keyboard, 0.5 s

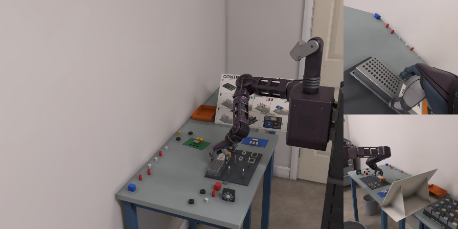R 178 959 1568, -1 100 0, -91 -1 42, 45, tips 13 8 105, 20 66 105, 5 66 105, -9 35 47, -18 35 43. Base. Camera 992, -2 41 91, 100 5 0

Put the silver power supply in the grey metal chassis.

> f1 z11 thumb -4 -51 15 index 2 30 6 middle 1 29 8 ring 0 -1 0
